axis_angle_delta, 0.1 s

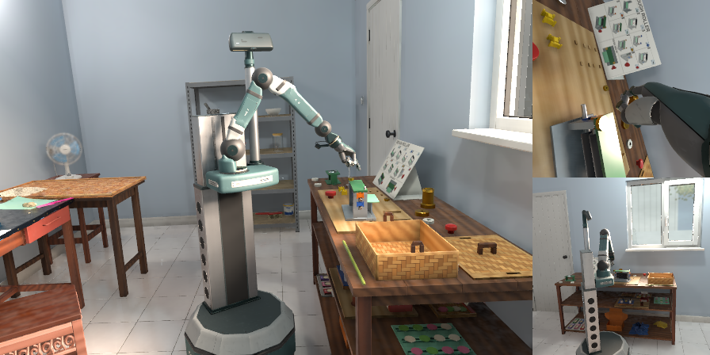R 300 490 198, 33 -1 -94, 4 100 0, 0, tips 32 78 94, 28 110 122, 5 40 64. Base. Camera 1685 -710 543, -86 47 -20, 48 87 -5

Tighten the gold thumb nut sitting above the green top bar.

position: 0.0 0.0 0.0; rotation: -0.03 0.88 -0.48 0.1; thumb: 0.0 -0.2 0.3; index: 0.0 0.0 0.0; middle: 0.0 0.0 0.0
base: 0.0 0.0 0.0
